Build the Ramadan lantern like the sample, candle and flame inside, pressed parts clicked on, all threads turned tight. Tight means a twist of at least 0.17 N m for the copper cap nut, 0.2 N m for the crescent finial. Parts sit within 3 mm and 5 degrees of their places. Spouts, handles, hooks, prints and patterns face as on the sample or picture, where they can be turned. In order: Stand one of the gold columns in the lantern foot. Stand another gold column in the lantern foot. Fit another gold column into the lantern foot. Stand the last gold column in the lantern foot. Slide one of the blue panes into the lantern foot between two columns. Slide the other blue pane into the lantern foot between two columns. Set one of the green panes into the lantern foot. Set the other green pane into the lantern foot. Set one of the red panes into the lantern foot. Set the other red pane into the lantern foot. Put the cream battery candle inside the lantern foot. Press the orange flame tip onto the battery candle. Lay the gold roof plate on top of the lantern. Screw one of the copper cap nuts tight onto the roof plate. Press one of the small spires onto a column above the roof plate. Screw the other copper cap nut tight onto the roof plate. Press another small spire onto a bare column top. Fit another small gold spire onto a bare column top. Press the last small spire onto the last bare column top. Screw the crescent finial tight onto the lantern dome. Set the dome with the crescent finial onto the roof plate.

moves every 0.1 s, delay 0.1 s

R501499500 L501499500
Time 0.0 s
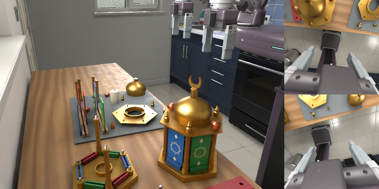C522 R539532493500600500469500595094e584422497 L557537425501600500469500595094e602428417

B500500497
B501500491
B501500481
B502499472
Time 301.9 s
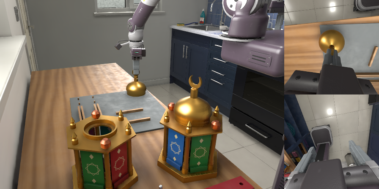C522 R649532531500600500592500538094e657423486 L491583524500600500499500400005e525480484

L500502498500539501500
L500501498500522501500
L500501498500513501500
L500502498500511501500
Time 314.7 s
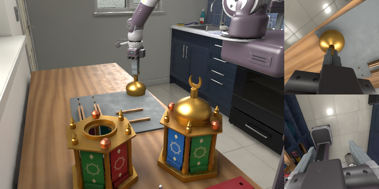C522 R649532531500600500592500538094e657423486 L490584524500600500459500409005e525481484

L501504498500518501500
hold
hold
L500499499500500500500
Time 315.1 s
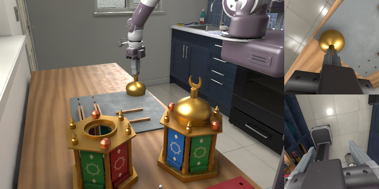C522 R649532531500600500592500538094e657423486 L491584524500600500437500422005e525481484

hold
hold
hold
hold
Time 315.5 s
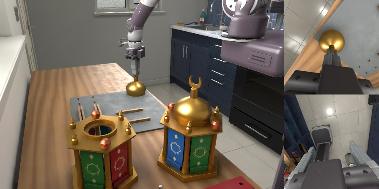C522 R649532531500600500592500538094e657423485 L490584524501600500437500422005e525481484

L501499499500500501540
L500499500500500500540
L500499500500500500534
hold
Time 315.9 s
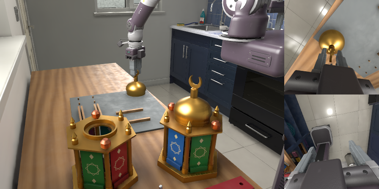C522 R649532531500600500592500538094e657423485 L490584524500600500437500422044e525481484

L501499499500494501500
L502499498500481501500
L502499498500466500500
L501500498501453500500
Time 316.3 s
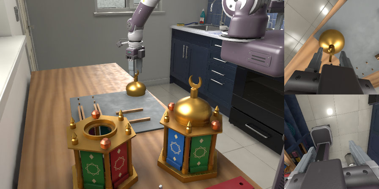C522 R649532531500600500592500538094e657423485 L490584524500600500447500415048e525481484

L500500499501444500500
L501499499500442500500
L501499499500440500500
L501499499500441500500
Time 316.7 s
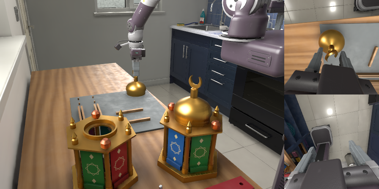C522 R649532531500600500592500538094e657423485 L491584523500600500523500403048e525481484

L501499499501441500500
L500499499501441500500
L500499499500441500500
L501499499500441499500
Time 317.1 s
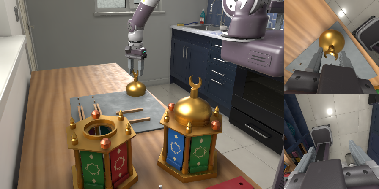C522 R649532531500600500592500538094e657423485 L491584523500600500590501456048e525481484

L501499500501441500500
L501499499501441500500
L501499499500445500500
L500499499500456500500
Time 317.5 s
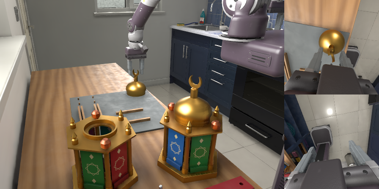C522 R649532531500600500592500538094e657423485 L491584523500600500591500541048e525481484

L500499500501471500500
L501499499501487500500
hold
hold
